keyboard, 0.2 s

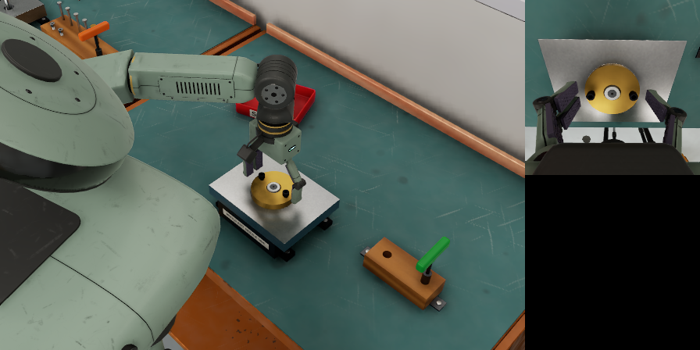R 17 910 857, -1 100 -1, 71 0 -71, 104. Base. Camera 1006, 0 72 69, 100 1 0

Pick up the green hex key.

> d6 r29 s4 x3
